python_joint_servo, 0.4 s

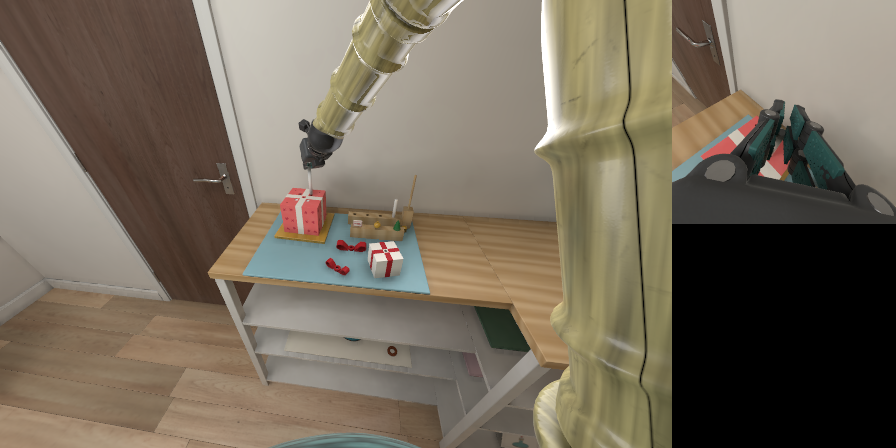R joints 154 -4 15 103 28 6 149, 896 -20 270, 81 19 -56, 24 -97 1, 11. Torso joints 578. Camera 137 -12 543, 81 -11 -58, -13 -99 0
arm.servo_j([2.680, -0.063, 0.255, 1.793, 0.496, 0.104, 2.605])
arm.gripper.move(0.011)
torso.move(0.578)

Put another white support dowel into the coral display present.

arm.servo_j([2.649, -0.046, 0.271, 1.806, 0.489, 0.148, 2.592])
arm.gripper.move(0.009)
